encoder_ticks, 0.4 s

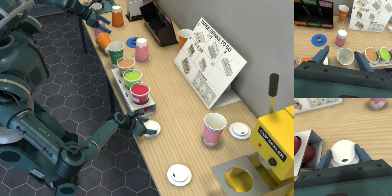R joints 63 44 -93 99 -164 40 70, 575 -141 876, 74 26 -62, 33 -94 0, 72. L joints 66 103 -66 133 -119 46 45, 436 396 1091, 77 -1 -64, -1 -100 1, 84. Torso joints 435. Base. Camera 432 -986 1927, 11 70 -71, 99 -15 0
2767,2550,994,3177,186,2508,2843,72,2802,3215,1295,3557,695,2567,2565,84,435,0,0,2048

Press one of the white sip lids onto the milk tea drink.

2766,2550,995,3178,186,2508,2843,59,2802,3215,1295,3557,695,2567,2565,84,435,0,0,2048
